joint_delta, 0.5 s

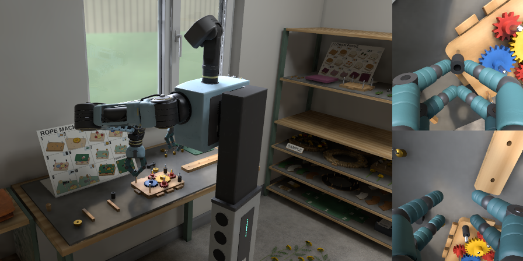R joints 77 59 -100 121 -108 76 60, 381 -201 124, 0 0 -100, -100 -10 0, 34, tips 18 -25 131, 19 25 131, -19 25 131, -19 -25 131. L joints 83 35 -112 115 -108 69 -52, 368 96 93, 1 1 -100, -72 -69 -2, 11, tips 19 13 130, 19 -14 131, -19 -6 128, -19 5 128. Torso joints 763. Base. Camera -686 1075 820, 56 -76 -34, -79 -61 4

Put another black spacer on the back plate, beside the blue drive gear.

R500500500500499500500499t500499501i500500500m500500499r500501500 L485492492484485487501489t500485493i500525488m500517491r500484491 B500500500
